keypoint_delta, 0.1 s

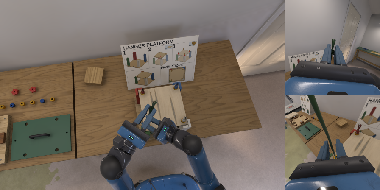R 14 820 163, -76 44 49, 54 0 84, 25. L 23 601 159, 56 -17 81, 82 0 -57, 15. Base. Camera 1940, -1 94 33, 100 1 0

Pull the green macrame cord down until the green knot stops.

R500494500 L500500500496500503504500497 B500500500
